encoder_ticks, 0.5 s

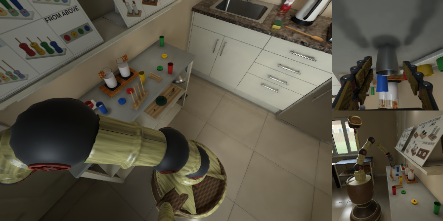R joints -54 27 10 97 -49 73 -45, 505 316 50, 45 -62 -64, 81 59 0, 60. Torso joints 31. Base. Camera 28 153 687, 40 -34 -85, -65 -76 1
1429,2359,2160,3157,1487,2884,1541,60,31,0,0,2048

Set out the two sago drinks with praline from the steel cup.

1438,2367,2172,3161,1477,2864,1556,34,31,0,0,2048
